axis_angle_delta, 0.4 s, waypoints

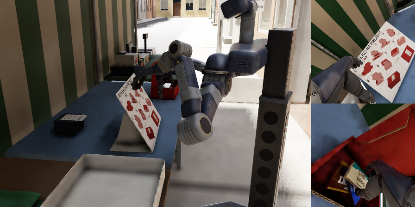R 684 -468 873, 11 -35 -93, 96 29 0, 32, tips 16 15 124, 15 80 126, 7 45 63, -10 43 56, -22 42 51. L 332 329 1074, 21 0 -98, -98 5 -21, 96, tips 15 11 123, 21 -104 125, 4 -104 126, -12 -105 122, -28 -104 102. Base. Camera -288 1302 1398, 49 -81 -31, -86 -51 -1

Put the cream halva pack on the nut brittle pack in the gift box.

right position: 0.0 0.0 -1.7; rotation: -0.25 -0.97 0.04 0.2; gripper: 1.7; thumb: 0.1 1.2 -0.2; index: 0.1 -1.1 -0.1; middle: 0.0 0.0 0.0; ring: 0.0 0.0 0.0; little: 0.1 0.0 0.0
left position: 0.0 0.0 0.0; thumb: 0.0 0.0 0.0; index: 0.0 0.0 0.0; middle: 0.0 0.0 0.0; ring: 0.0 0.0 0.0; little: 0.0 0.0 0.0
